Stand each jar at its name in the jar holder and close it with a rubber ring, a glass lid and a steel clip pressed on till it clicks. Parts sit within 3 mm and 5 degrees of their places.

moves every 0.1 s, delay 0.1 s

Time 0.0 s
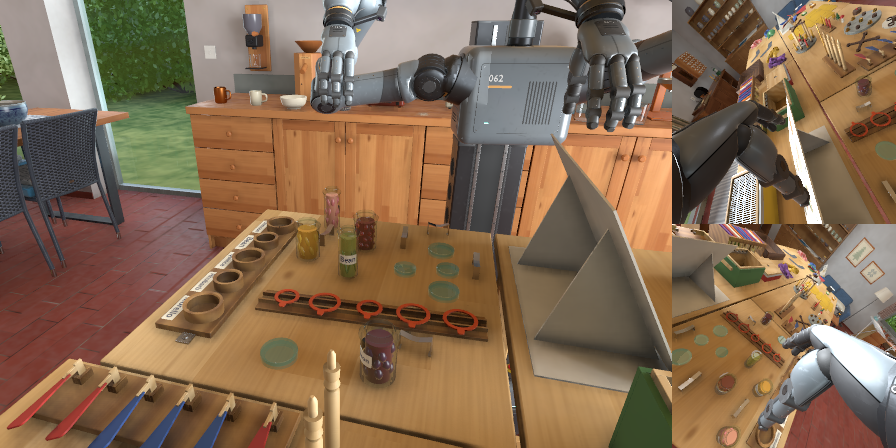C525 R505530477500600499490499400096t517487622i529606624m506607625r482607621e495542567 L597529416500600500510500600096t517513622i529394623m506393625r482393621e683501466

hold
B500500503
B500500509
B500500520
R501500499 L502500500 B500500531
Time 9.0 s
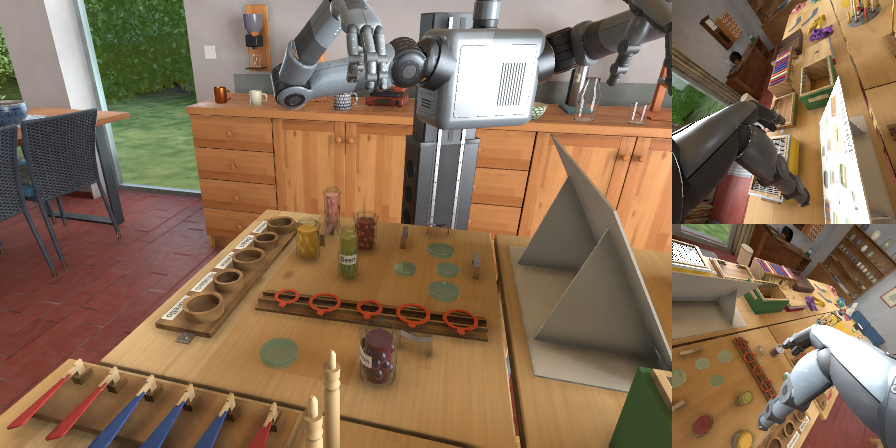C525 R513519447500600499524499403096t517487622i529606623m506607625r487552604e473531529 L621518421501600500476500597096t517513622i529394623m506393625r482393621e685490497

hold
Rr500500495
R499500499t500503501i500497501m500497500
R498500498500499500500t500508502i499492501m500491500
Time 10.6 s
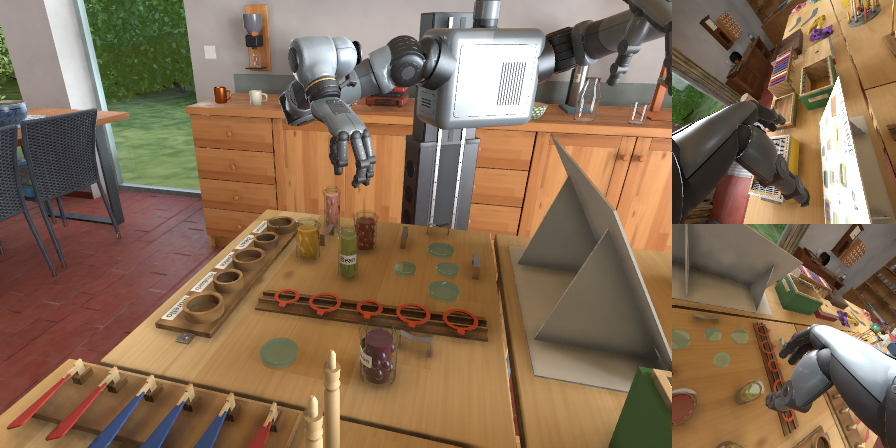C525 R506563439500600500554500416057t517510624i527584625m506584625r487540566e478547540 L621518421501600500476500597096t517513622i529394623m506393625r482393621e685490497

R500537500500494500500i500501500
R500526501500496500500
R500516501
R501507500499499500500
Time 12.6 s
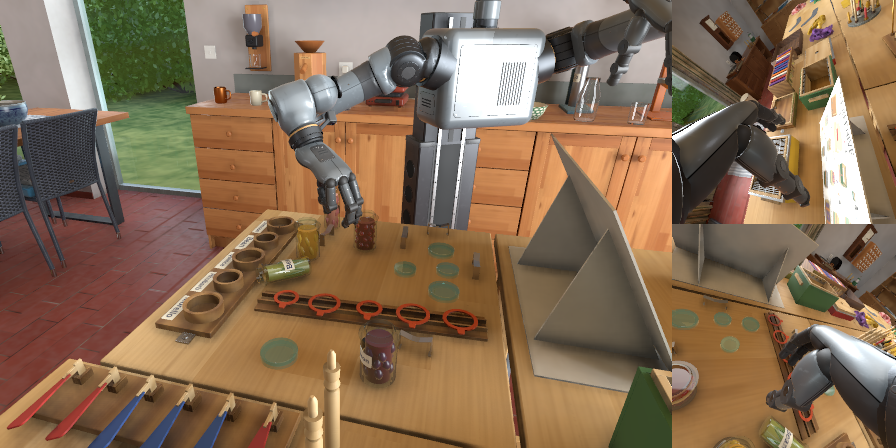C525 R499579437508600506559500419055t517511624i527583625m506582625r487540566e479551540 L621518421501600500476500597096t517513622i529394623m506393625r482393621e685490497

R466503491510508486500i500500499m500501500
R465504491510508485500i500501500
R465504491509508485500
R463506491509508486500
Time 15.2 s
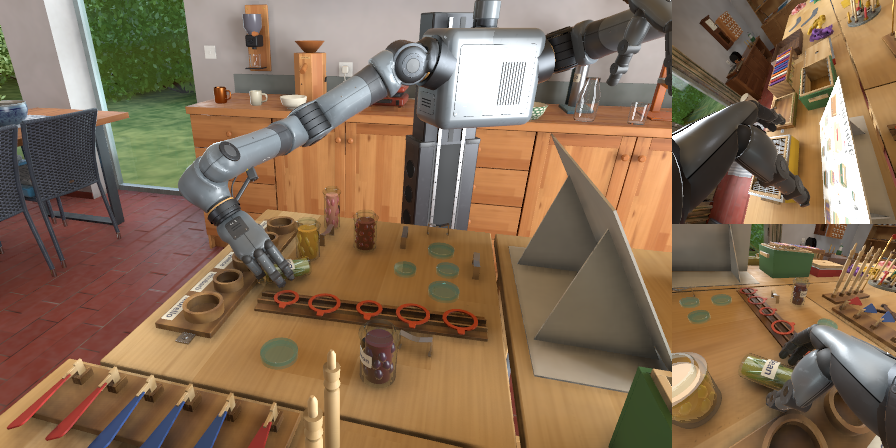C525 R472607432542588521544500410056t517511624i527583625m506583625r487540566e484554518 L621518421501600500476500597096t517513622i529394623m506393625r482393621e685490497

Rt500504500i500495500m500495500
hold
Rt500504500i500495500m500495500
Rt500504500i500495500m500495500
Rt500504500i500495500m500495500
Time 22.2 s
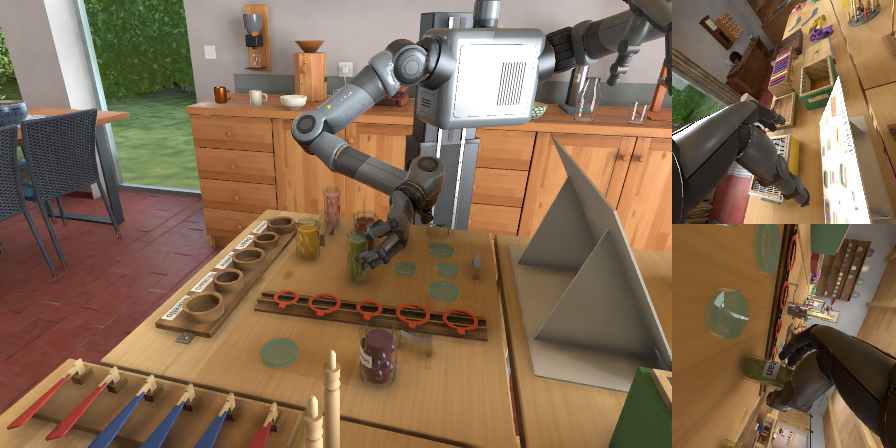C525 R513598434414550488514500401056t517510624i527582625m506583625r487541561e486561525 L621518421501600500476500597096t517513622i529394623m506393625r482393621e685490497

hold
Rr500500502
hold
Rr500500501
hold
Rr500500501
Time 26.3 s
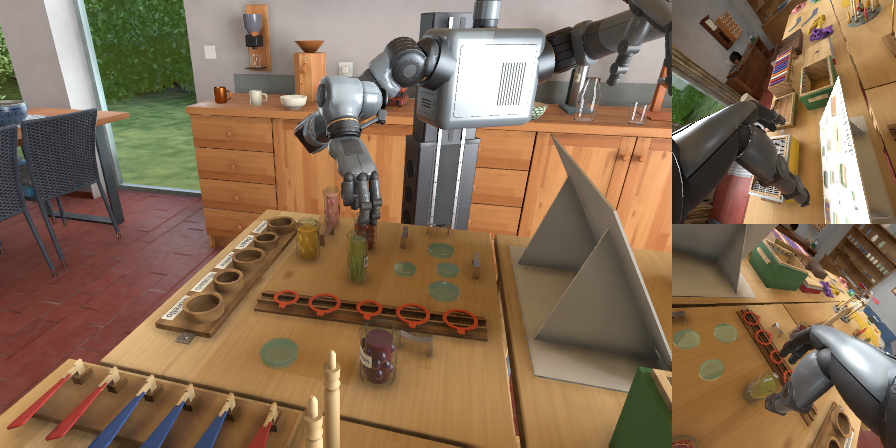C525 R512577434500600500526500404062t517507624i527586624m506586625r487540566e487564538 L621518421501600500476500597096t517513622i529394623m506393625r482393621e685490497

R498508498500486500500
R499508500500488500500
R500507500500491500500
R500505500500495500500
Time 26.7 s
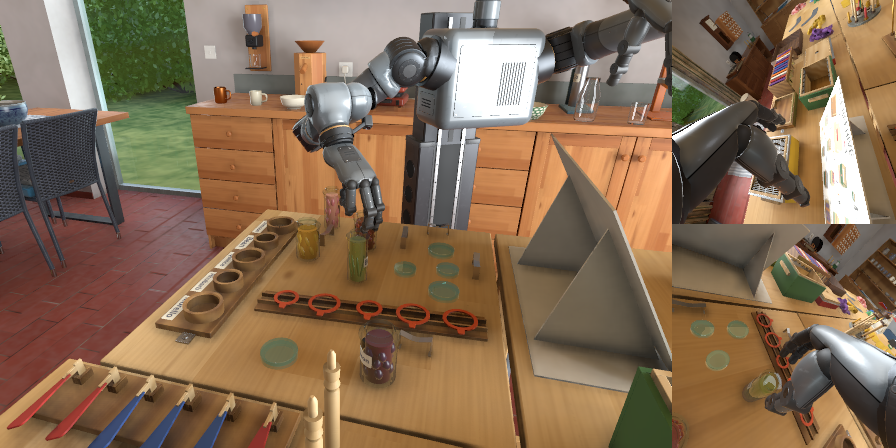C525 R511580434500600500545500411062t517507624i527586624m506586625r487540566e486562537 L621518421501600500476500597096t517513622i529394623m506393625r482393621e685490497

R500503500500498500500
hold
hold
R500500501
hold
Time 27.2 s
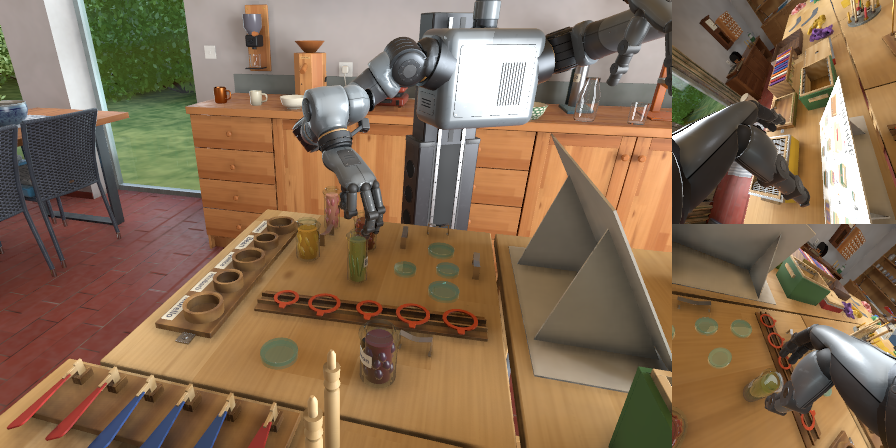C525 R511581434500600500548500412062t517507624i527586624m506586625r487540566e486562537 L621518421501600500476500597096t517513622i529394623m506393625r482393621e685490497

hold
hold
R500504500t500505500i499494500m500495500
R500510500
R500517500t500505500i499495500m500495500
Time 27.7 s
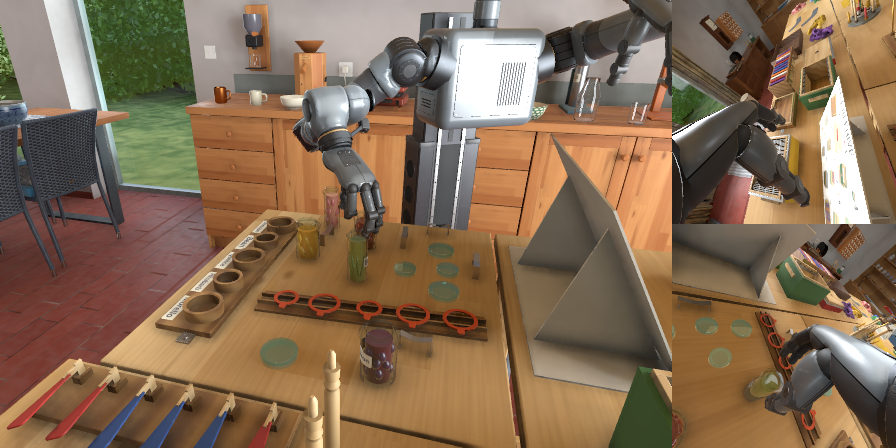C525 R511582434500600500548500412060t517508624i527584625m506585625r487540566e487563537 L621518421501600500476500597096t517513622i529394623m506393625r482393621e685490497

R500522500500499500500t500504500i500495500m500495500
R500522500t500504500i500495500m500495500
R500518500t500504500i500495500m500495500
R500513500t500504500i500495500m500494500
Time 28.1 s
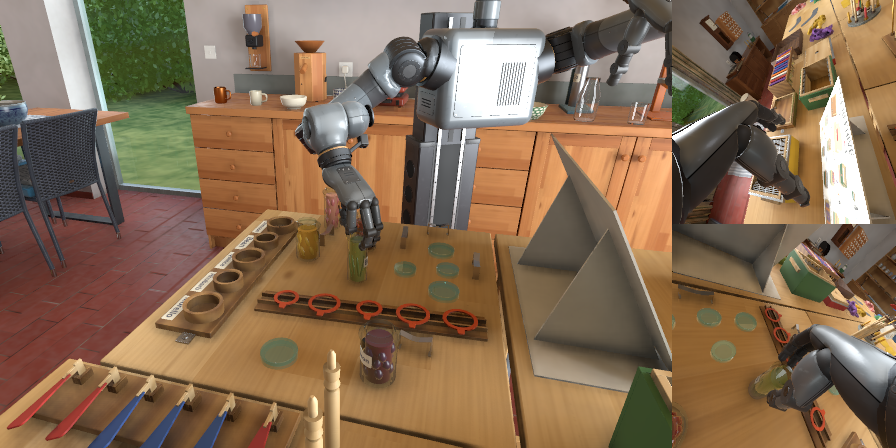C525 R511591434500600501549501413047t517514624i526577625m506578625r487540566e488564539 L621518421501600500476500597096t517513622i529394623m506393625r482393621e685490497

R500509500t500504500i500495500m500494500
Rt500504500i500496500m500494500
Rt500501500i500496500m500494500
Rt500499500i500495500m500494500
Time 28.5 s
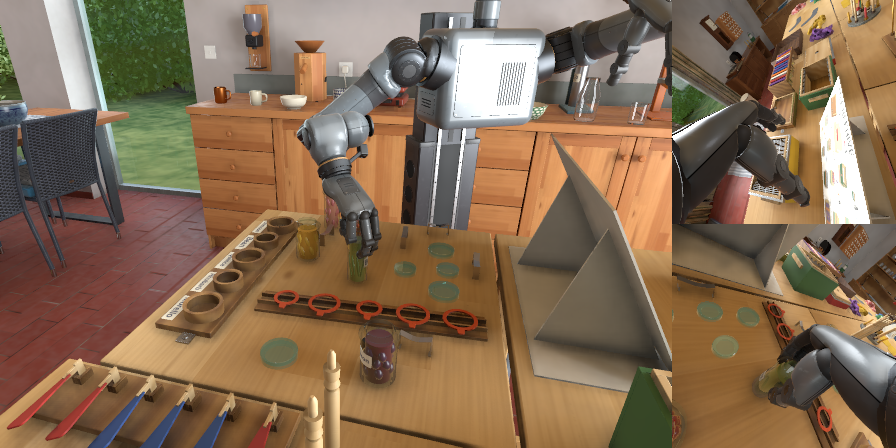C525 R511595434500600501549501413036t517518624i526571625m506571625r487540566e489565540 L621518421501600500476500597096t517513622i529394623m506393625r482393621e685490497

Rt500505499i500499500m500498499
Rt501514498i500497499m500496498r500500498
R500500501t501522496i500494498m500494497r500500497
Ri499492498m500492497r500500497
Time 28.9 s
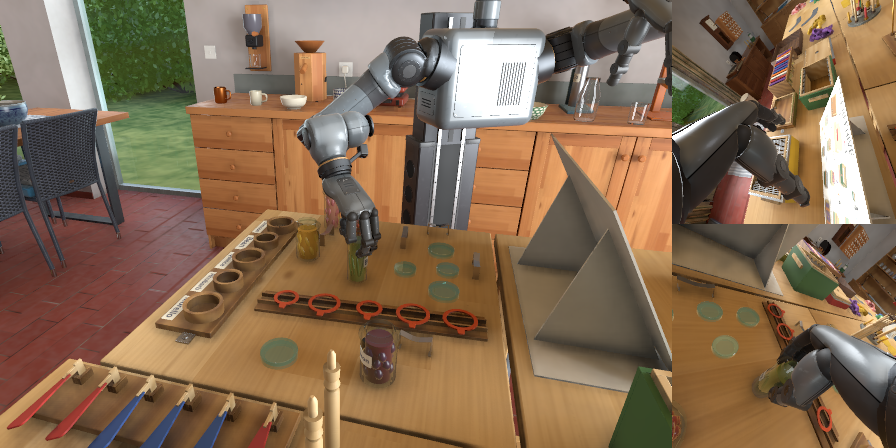C525 R511595434500600501549501413033t517519623i526570625m506569625r487540565e489565540 L621518421501600500476500597096t517513622i529394623m506393625r482393621e685490497

Rt502521495i499489497m500489496r500500497
Rr500500497
R500499500r500500497
R500493500i499490498r500500497
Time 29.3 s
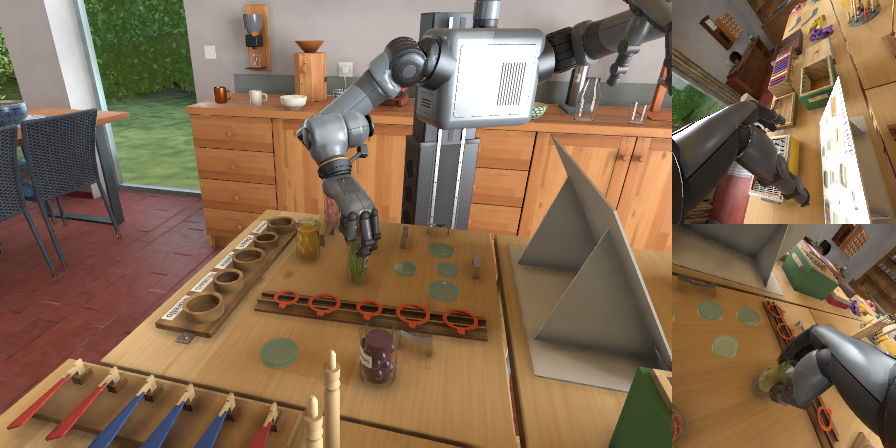C525 R511595434500600501549501413032t517520623i526569624m506569625r487540561e489565540 L621518421501600500476500597096t517513622i529394623m506393625r482393621e685490497

R500485500
R498472501r500501498
R495461504
R487455509
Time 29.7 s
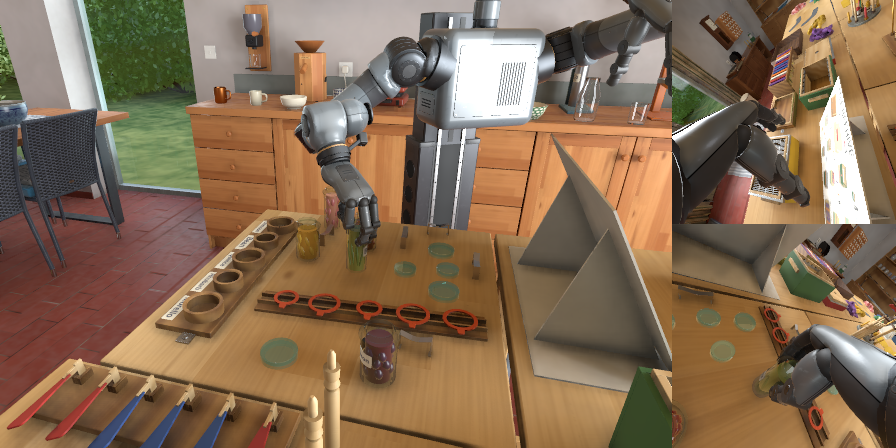C525 R510586434500600500549500413032t517521623i526570625m506569625r487541558e488564539 L621518421501600500476500597096t517513622i529394623m506393625r482393621e685490497

R477456515r500501498
R467465521
R460475526
R455486528
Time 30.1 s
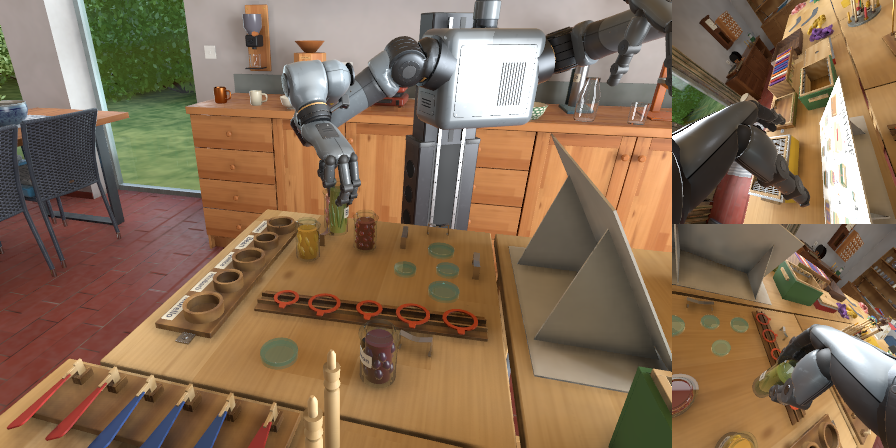C525 R499570441500600500549500413032t517521623i526570625m506569625r487542556e485560541 L621518421501600500476500597096t517513622i529394623m506393625r482393621e685490497

R452494529
R452499530
R453501530
R454508530
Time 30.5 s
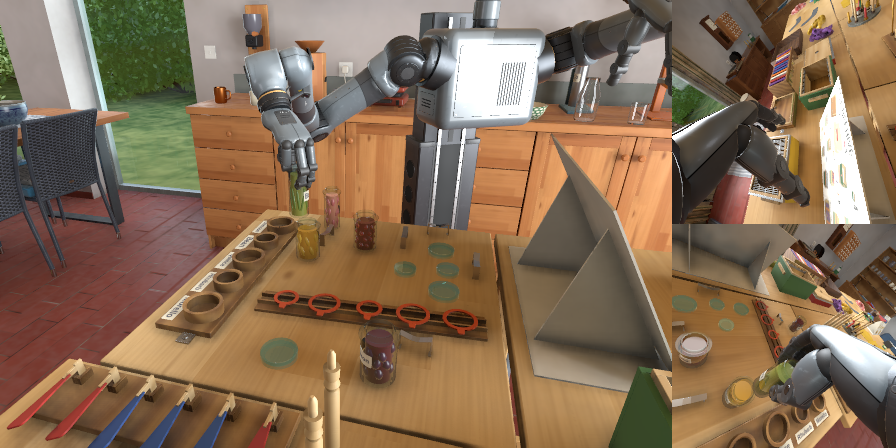C525 R479567454500600500549500413032t517521623i526570625m506569625r486542556e485559549 L621518421501600500476500597096t517513622i529394623m506393625r482393621e685490497

R457515528
R467526521
R478533514
R489530507
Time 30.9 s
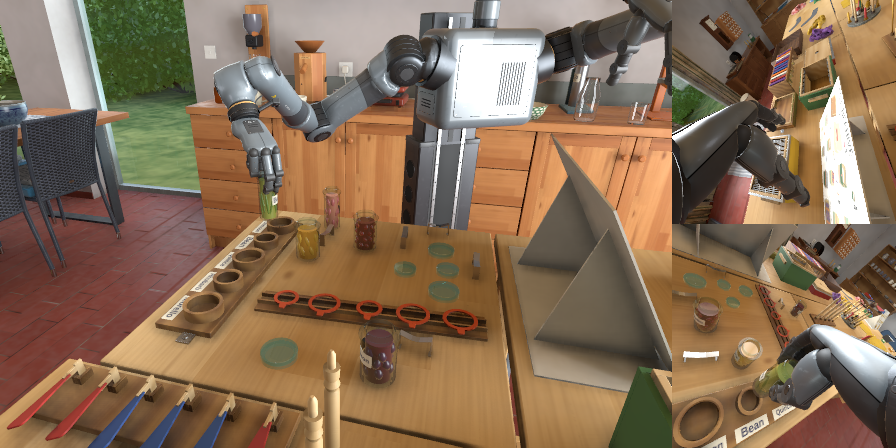C525 R463576465500600500549500413032t517521623i526570625m506569625r486542556e488560556 L620518421501600500476500597096t517513622i529394623m506393625r482393621e685490497

R496520502 L501500500
R500509500
hold
hold
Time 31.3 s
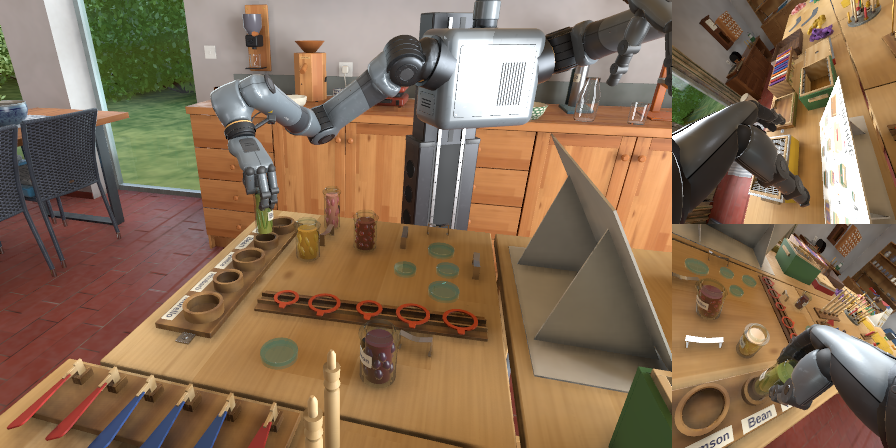C525 R461584466500600500549500413032t517521623i526570625m506569625r486542556e490562557 L621518421501600500476500597096t517513622i529394623m506393625r482393621e685490497

hold
hold
R500504501
R500510503499501500500
R500514503
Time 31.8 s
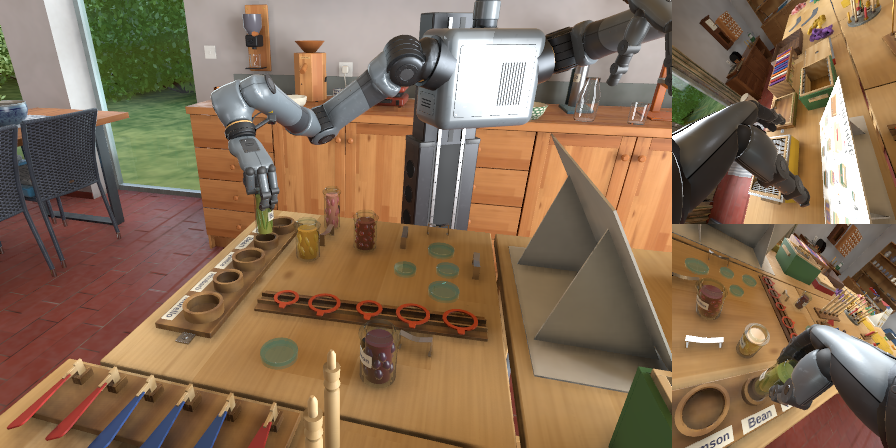C525 R461584466500600500549500413032t517521623i526570625m506569625r486542556e490563558 L621518421501600500476500597096t517513622i529394623m506393625r482393621e685490497

R500515501
R500513500
R500509499
hold
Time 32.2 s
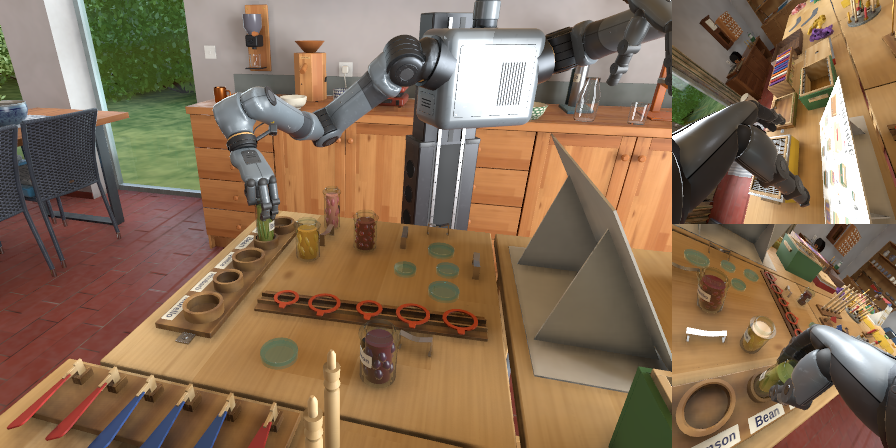C525 R461591467500600500548500412032t517521623i526570625m506569625r486542556e492565559 L621518421501600500476500597096t517513622i529394623m506393625r482393621e685490497

hold
R501500501
hold
Rt502515497i499492498m500492497r500501500
Rt501505499i500497499m500497499r500501500
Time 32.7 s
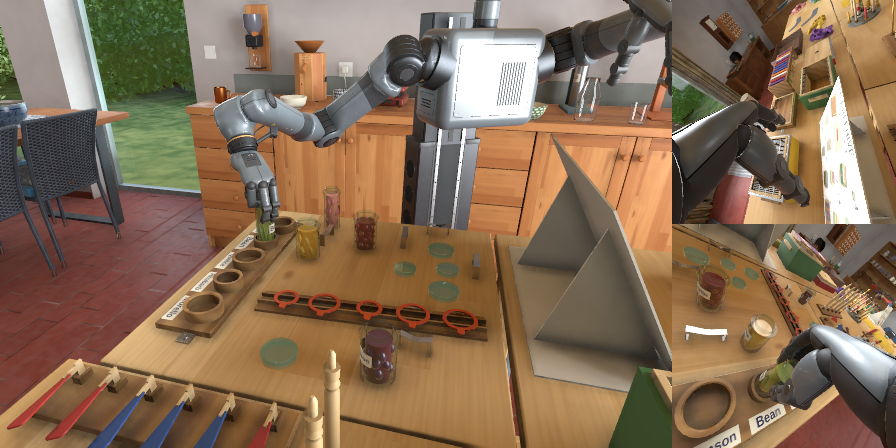C525 R461592467500600500548500412032t517521623i526570625m506569625r486542556e493565559 L621518421501600500476500597096t517513622i529394623m506393625r482393621e685490497

Rt500499500i500501500m500501500r500499500
Rt500499500r500499500
Rt500499500i500502500m500502500
Rt500498500i500503500m500502500
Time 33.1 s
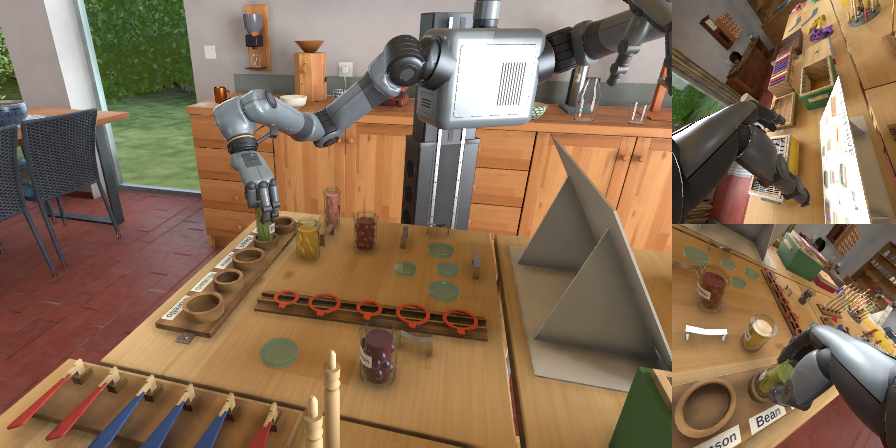C525 R461592467500600500548500412036t517518624i526571625m506570625r487542556e493565559 L621518421501600500476500597096t517513622i529394623m506393625r482393621e685490497

R500498500t500495500i501507500m500507500r500500502
R500493500t500490500i501511500m500512500r500499505
R500485500t500486500i501514500m500516500r500500506
R500472500500499500500t500487500i501514500m500514500r500499506
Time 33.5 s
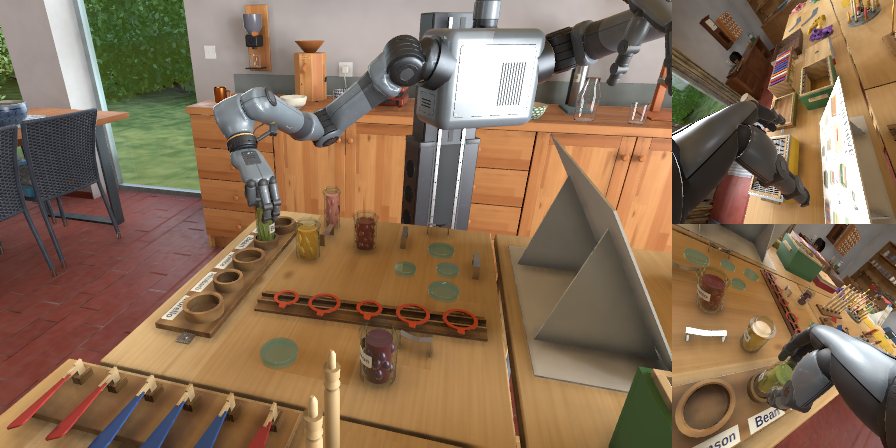C525 R461590467500600500548500412053t517511624i527581625m506580625r487541560e492565559 L621518421501600500476500597096t517513622i529394623m506393625r482393621e685490497

R500460500t500493500i501509500r500499505
R501452500500498500500r500499504
R502449500501497500500
R503447499501497500500
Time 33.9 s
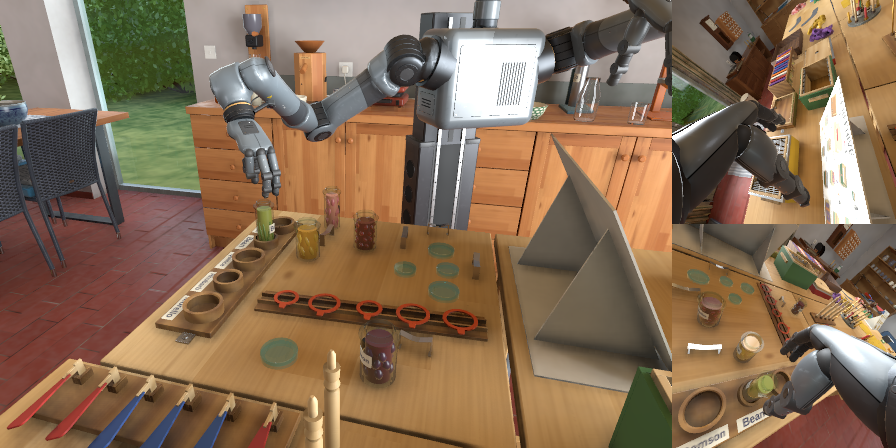C525 R461572467500600500550500413074t517501624i528592625m506591625r487540566e488560557 L621518421501600500476500597096t517513622i529394623m506393625r482393621e685490497

R506450498500496500500e483475492
R515469495500496500500e487476501
R523492492500496500500e495488503
R527518491500496499500
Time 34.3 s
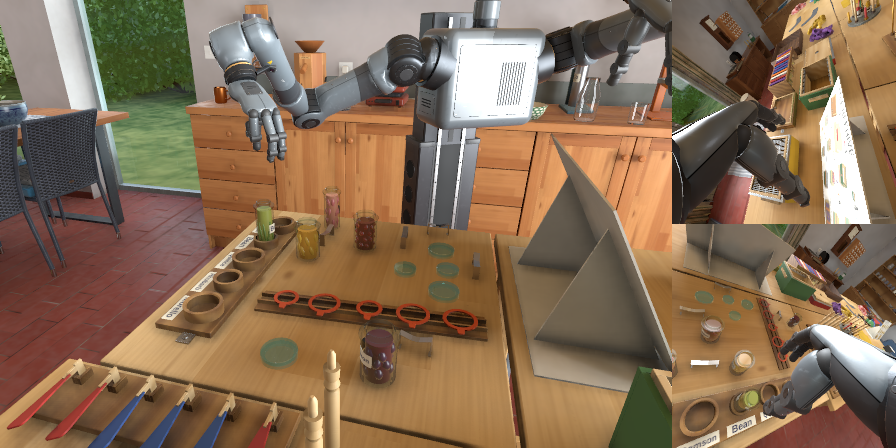C525 R466555465499600500555500416074t517501624i528592625m506592625r487540566e481550554 L621518421501600500476500597096t517513622i529394623m506393625r482393621e685490497

R527537490500496499500
R526546490500496500500
R526546491500496500500
R524542492500497500500
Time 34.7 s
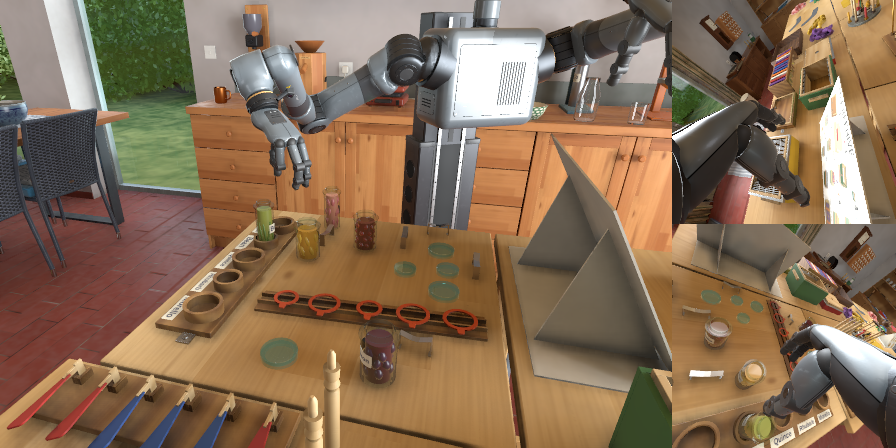C525 R477571461500600501560501420074t517501624i528592625m506592625r487540566e484555556 L621518421501600500476500597096t517513622i529394623m506393625r482393621e685490497

R521537493499497500500
R513527496
R507518498
R503509499
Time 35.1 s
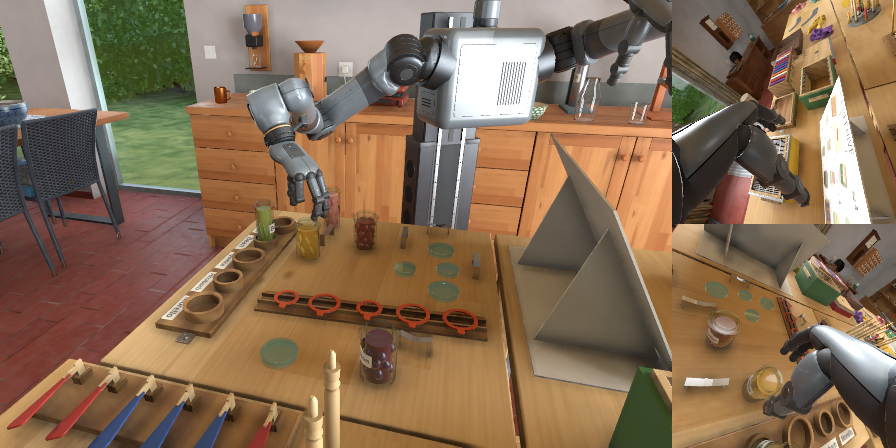C525 R485585458500600500563500422074t517501624i528592625m506592625r487540566e488560557 L621518421501600500476500597096t517513622i529394623m506393625r482393621e685490497

hold
hold
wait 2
R500504500t500505500i500495500m500495500
R500510500
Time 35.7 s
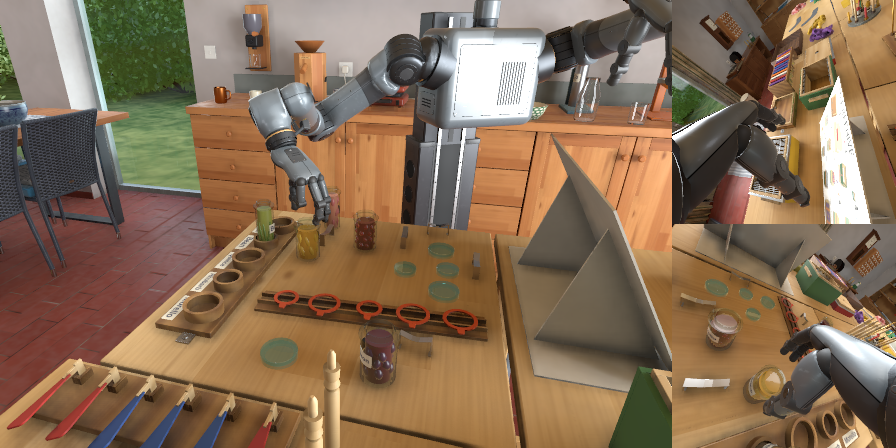C525 R485586458500600500563500422074t517501624i528592625m506592625r487540566e489560558 L621518421501600500476500597096t517513622i529394623m506393625r482393621e685490497

R500517500t500505500i500495500m500495500
R500522500t500504500i500495500m500495500
R500521500500499500500t500504500i500495500m500495500
R500517500t500504500i500495500m500495500
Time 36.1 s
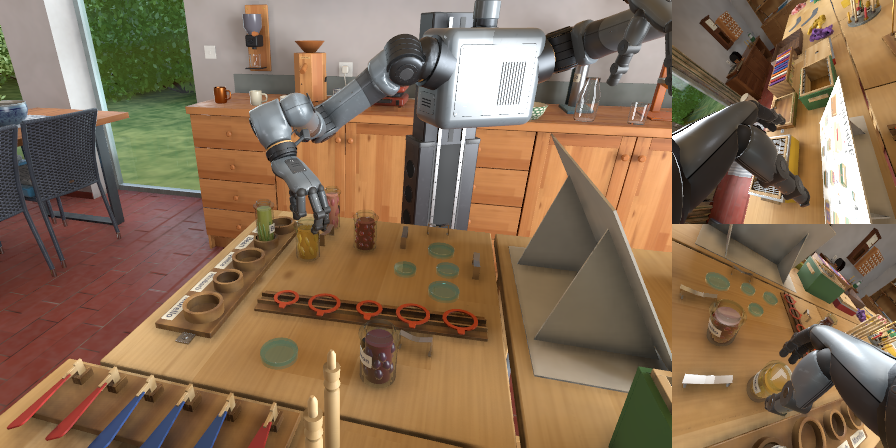C525 R485593458500600500563500422062t517507624i527586625m506585625r487540566e490562558 L621518421501600500476500597096t517513622i529394623m506393625r482393621e685490497

R500513500t500504500i500495500m500494500
R500508500t500504500i500495500m500494500
R501504500t500504500i500495500m500494499
Rt500499500i500495500m500494499
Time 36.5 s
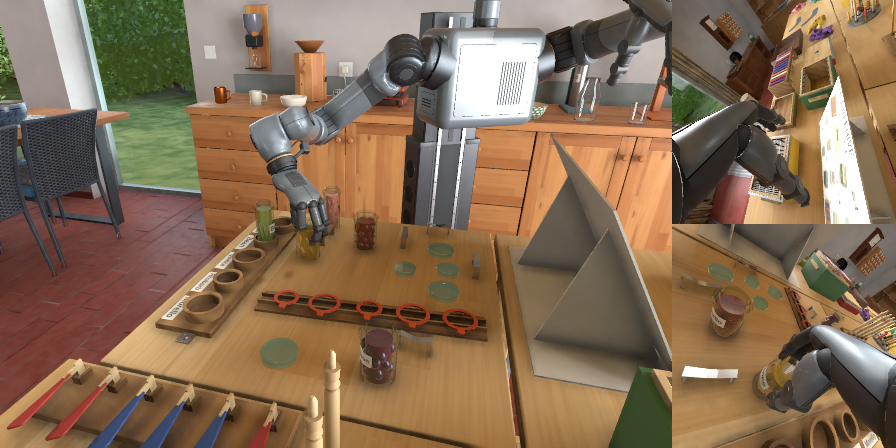C525 R485599458500600500563500423051t517511624i526579625m506578625r487540566e491563559 L621518421501600500476500597096t517513622i529394623m506393625r482393621e685490497

Ri500495500m500494500
Ri500495500m500500499
Rt501509499i500498499m500498499
Rt501518498i500496499m500495498r500500497
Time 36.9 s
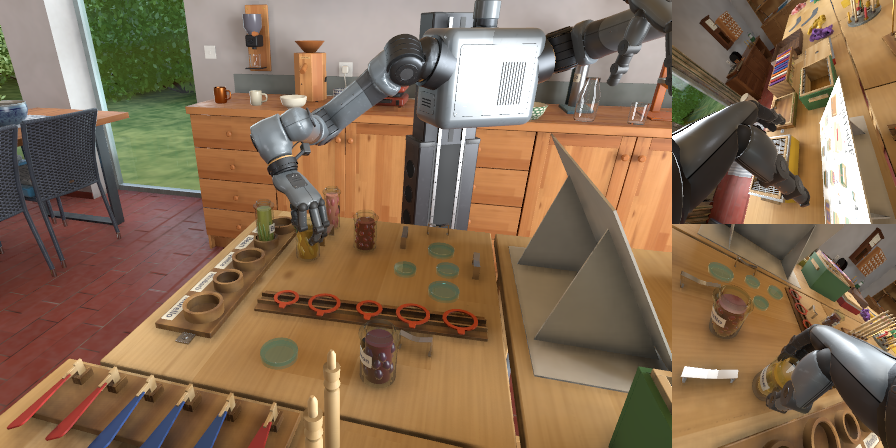C525 R485600458500600500563500423048t517510624i526574625m506574624r487540566e491563559 L621518421501600500476500597096t517513622i529394623m506393625r482393621e685490497

Rt501523497i499492498m500491498
Rr500500497
R500499500t501521497i499489498m500489497r500500497
R500498500r500500497
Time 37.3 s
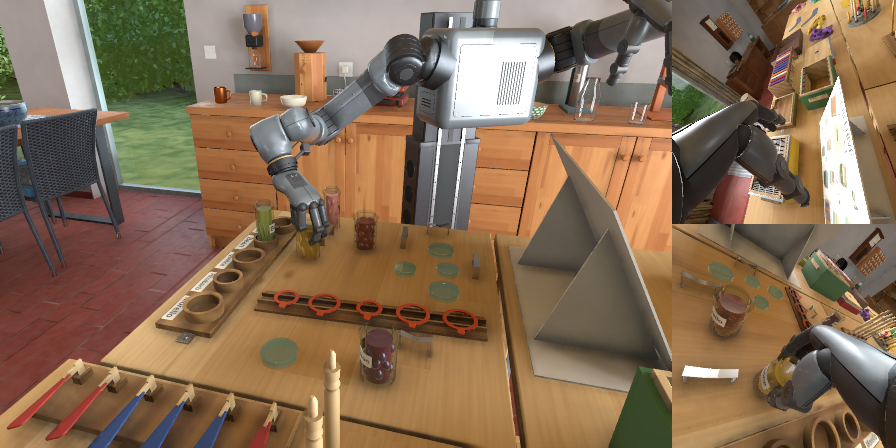C525 R485600458500600500563500423044t516514623i526575624m506574624r487540563e491563559 L621518421501600500476500597096t517513622i529394623m506393625r482393621e685490497

R500493500r500500497
R500485500
R497472499r500501497
R491461497
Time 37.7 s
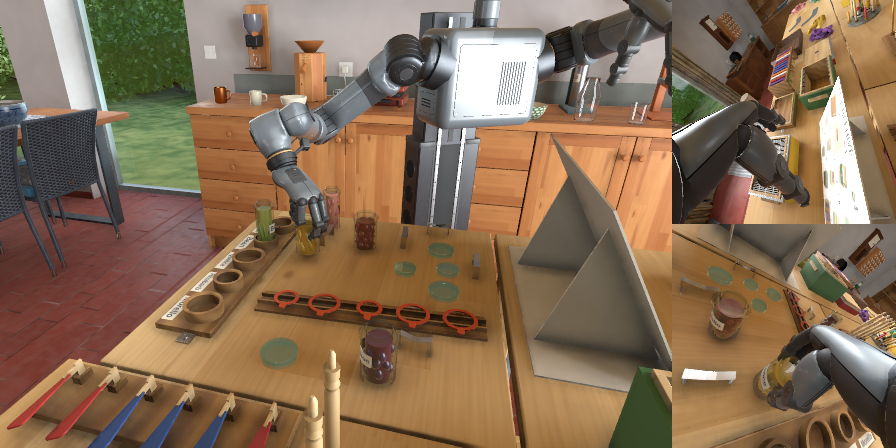C525 R485595458500600500563500423044t516514623i526574624m506574624r487540560e491563559 L621518421501600500476500597096t517513622i529394623m506393625r482393621e685490497

R479460491
R466466485t502521497r500501499
R455479480
R451493479500501500500
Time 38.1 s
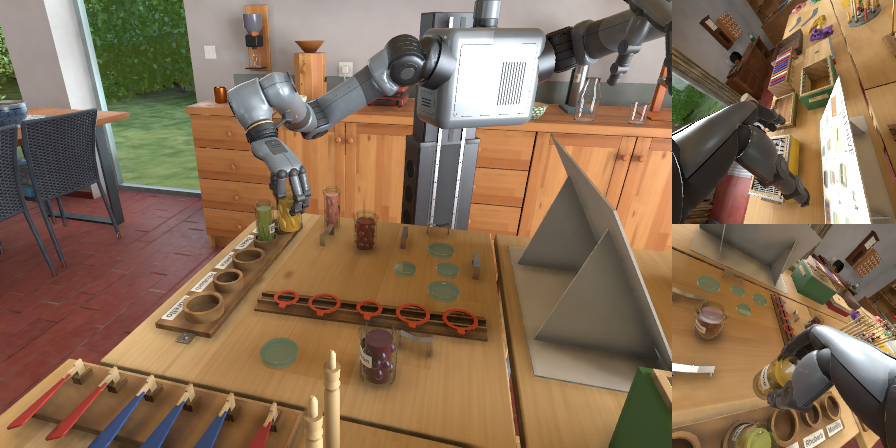C525 R474580453500600500563500423044t516514623i526574624m506574624r487542557e485558552 L621518421501600500476500597096t517513622i529394623m506393625r482393621e685490497

R456508481
R464518485
R479520491
R492518497
